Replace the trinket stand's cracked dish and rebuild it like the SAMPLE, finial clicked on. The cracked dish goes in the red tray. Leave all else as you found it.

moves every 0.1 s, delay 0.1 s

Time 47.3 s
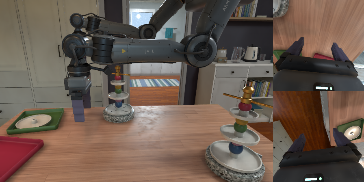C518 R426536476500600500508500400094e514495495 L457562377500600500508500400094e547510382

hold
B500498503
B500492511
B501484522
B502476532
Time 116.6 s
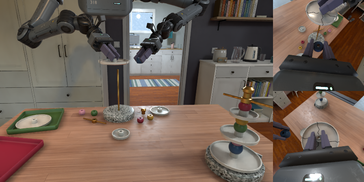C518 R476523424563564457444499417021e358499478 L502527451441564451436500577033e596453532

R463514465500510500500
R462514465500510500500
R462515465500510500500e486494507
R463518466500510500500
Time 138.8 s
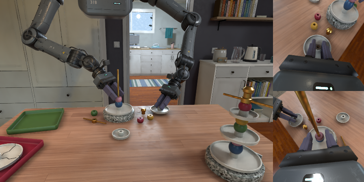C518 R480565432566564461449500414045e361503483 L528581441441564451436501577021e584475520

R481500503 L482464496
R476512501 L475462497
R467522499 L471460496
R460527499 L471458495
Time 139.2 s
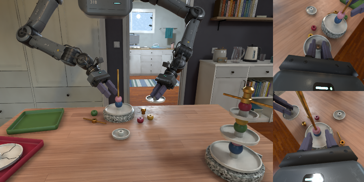C518 R470567433566564461449500414045e353499485 L519565439442565451436501577021e589468522

R458528500 L470458496
R461527501 L470459496
R471520500 L471459496
R483512500 L471459496
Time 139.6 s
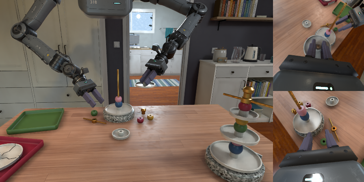C518 R452579433566565461449500414045e346496488 L505546437442564451436501577021e590463520

R492506499 L471458495
L471460495
L472466494
R501499500 L472474494e493498478
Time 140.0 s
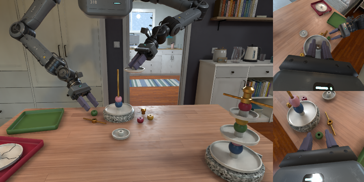C518 R449581433566564461449500414045e345496489 L493528435442564451436501577021e589461514

L471485491
L471495489
L477503491
L486508494
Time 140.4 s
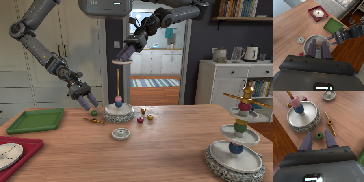C518 R449581433566564461449500414045e345496489 L480523431441564451436501577021e584464504

L494511497
L498511500
L500507501
hold
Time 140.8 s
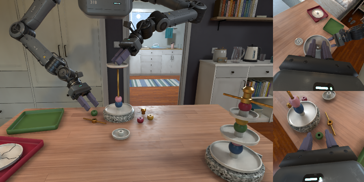C518 R449581433566564461449500414045e345496489 L477528430441564451436501577021e582467503

hold
L501502500
L501504499
L500506500
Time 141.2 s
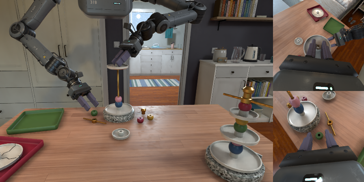C518 R449581433566564461449500414045e345496489 L478529430441564451436501577021e582467503

L500507500
L500505500501500501500
hold
L500499500500500500500
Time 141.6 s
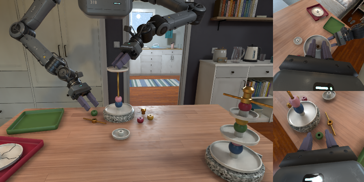C518 R449581433566564461449500414045e345496489 L478531430441564451436499577021e582468503

hold
R500501500 L500501500
R502503499 L500509499
R504506498500499500500 L500519500
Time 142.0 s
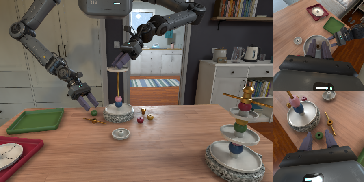C518 R450581433566564461449500414045e346496489 L477533430441564451436500577021e581469503

R504507497 L500534500
R503507497 L500547500
R502507499 L500551501
R502506499 L500547500
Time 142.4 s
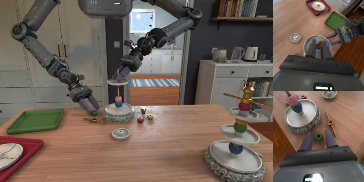C518 R451585432566564462450500414045e349498488 L477551430441564451436499577021e576477504

R502506499 L500535500
R501506499500500500467 L500520500500500500513
R501505500 L500509501
R501503499
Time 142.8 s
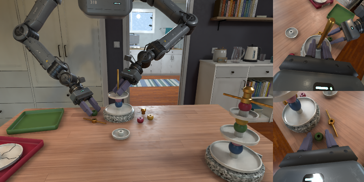C518 R452587432566564462450500413045e350499488 L477562430441564452436499577027e572482504

L501500500
hold
hold
hold
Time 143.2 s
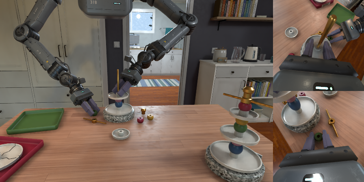C518 R452587431566564462450500413029e351499488 L478562430441564451436499577034e573482505

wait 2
R500493500 L504492503
R500485500 L508485506
R504475500 L512484507
R509465500 L515487508500500500509
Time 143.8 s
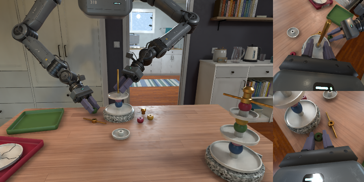C518 R453581431566564462450500414029e348497487 L481557432441564451436500577034e577478507

R515459500e493494498 L523496507
R519456499 L531505505
R521455499 L540514503
R521454498 L545520500e510491510
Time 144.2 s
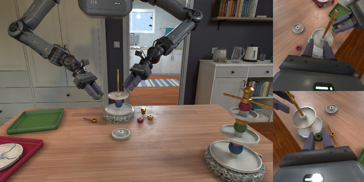C518 R460561431566564461450500414029e346494485 L494558435441564451436500577043e583474513

R522455500 L542528492
R522455500 L536533483
R521455498 L530536479
R521456499500500500500 L527535478
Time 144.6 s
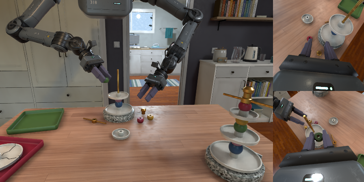C518 R470541431566564461450500414029e348493479 L511573429440564452437499577043e580476511

R519460500 L519526483
R517465499 L512516490
R517475499 L506507495
R517486500
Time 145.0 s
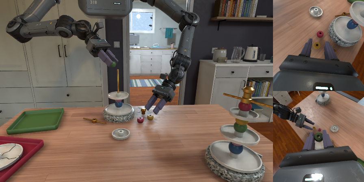C518 R478526431566564461450500414029e355494472 L517581423440564452437499577043e576480507

R513499500
R509508500 L500500500
R504511500
R501511500
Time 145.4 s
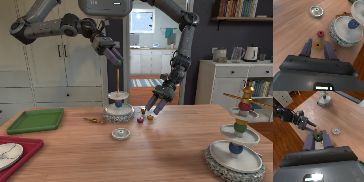C518 R482528431566564461450500414029e359495471 L517581423441564451436500577043e576480507

R499507500
hold
hold
hold
R500502500
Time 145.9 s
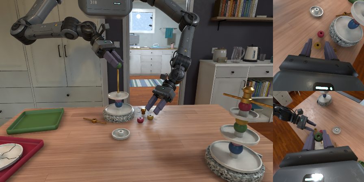C518 R482529431566564461450500414029e359496472 L517581423441564451436500577043e576480507

R500505500
R501507500
R501507500
R500504500
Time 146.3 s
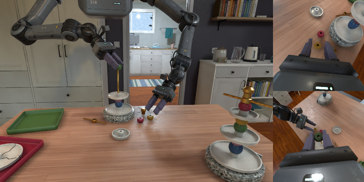C518 R482532431566564461450500414029e359496472 L517581423441564451436500577043e576480507

R500503500
hold
hold
R500507500 L499503499
R500516500 L497507498
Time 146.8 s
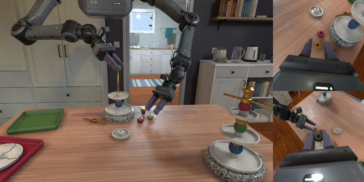C518 R482533431566564461450500414029e359496473 L517581423441564451436500577043e575480507

R501530500 L496508498
R500540500 L497507498
R501543500e506510513 L499507498500500499500
R500540500 L498507499
